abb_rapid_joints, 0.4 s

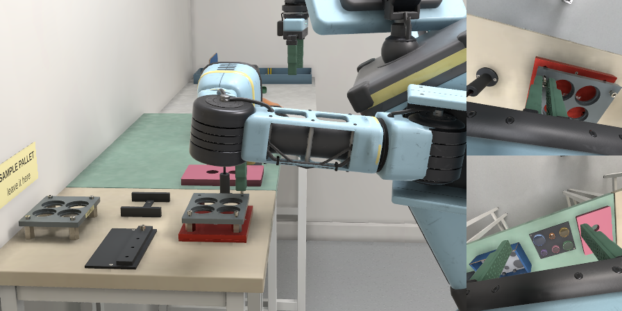R joints 25 120 28 110 126 -99 31, 375 -398 247, 0 0 -100, 0 100 0, 110. L joints 125 20 -86 108 97 -94 96, 426 31 70, 0 0 -100, -13 99 0, 8. Torso joints 385. Base. Camera 127 1398 511, 22 -94 -26, -98 -22 -2
T_ROB_R: MoveAbsJ [24.9,119.6,27.5,110.3,126.1,-98.8,31.5], vmax, fine, tool0;
T_ROB_R: g_MoveTo 110.0;
T_ROB_L: MoveAbsJ [124.9,19.8,-86.3,108.2,97.4,-93.7,96.4], vmax, fine, tool0;
T_ROB_L: g_MoveTo 8.4;
Set_torso [385.4];
Set_base [0.0,0.0,0.0];

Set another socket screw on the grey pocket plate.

T_ROB_L: MoveAbsJ [123.9,19.9,-87.1,108.5,96.1,-92.9,96.5], vmax, fine, tool0;
T_ROB_L: g_MoveTo 0.4;
